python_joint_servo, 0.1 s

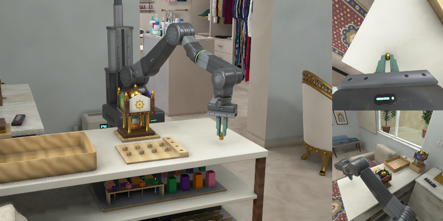R joints -13 63 43 0 74 64, 752 95 55, 0 0 -100, -77 -63 0, 12. Torso joints 409. Base. Camera 2105 -822 564, -87 43 -25, 44 90 0
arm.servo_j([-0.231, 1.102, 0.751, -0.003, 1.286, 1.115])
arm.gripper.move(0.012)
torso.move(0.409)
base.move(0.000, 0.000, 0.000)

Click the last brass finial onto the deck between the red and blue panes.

arm.servo_j([-0.210, 0.965, 0.923, -0.003, 1.255, 1.095])
arm.gripper.move(0.000)
